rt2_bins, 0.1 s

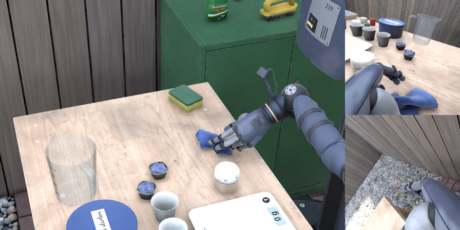R 428 -418 1233, 67 67 -33, 56 -74 -36, 96, tips 15 -12 123, 21 106 124, 4 106 125, -13 107 122, -28 104 102. L 414 57 923, 51 -53 -68, -75 -66 -5, 73, tips 15 -3 124, 23 -91 126, 7 -91 125, -10 -41 65, -22 -40 59. Camera 944 1171 1893, -27 -76 -59, -95 32 1

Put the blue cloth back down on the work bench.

0 128 128 128 128 128 128 0 128 128 128 128 128 128 128 128 128 128 128 128 128 128 128 128 129 137 128 128 128 61 128 128 128 128 128 128 128 128 128 128 128 128 129 129 129
